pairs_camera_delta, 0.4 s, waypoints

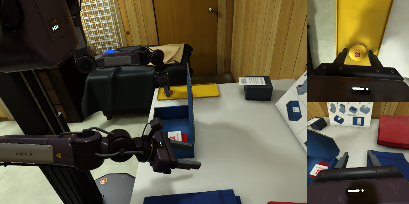R 107 152 583, 91 22 34, 19 51 -84, 60. L 82 -61 1161, 30 80 51, -7 55 -83, 66. Base. Camera 1405, -15 -83 -54

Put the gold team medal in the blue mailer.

R: position x=+0 y=+0 z=+0 | L: position x=+0 y=+1 z=+0 rotation rx=+0.0 ry=+0.0 rz=+0.0 grip=-40
